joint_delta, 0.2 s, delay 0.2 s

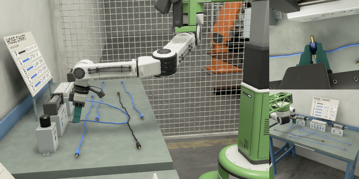R joints -63 77 88 73 -75 -74 -9, 904 220 69, 25 0 -97, -2 -100 0, 14. Torso joints 437. Base. Camera 778 1366 503, -11 -96 -27, -99 13 -4

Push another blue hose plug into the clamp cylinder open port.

R521493508467498523530486 B500500500
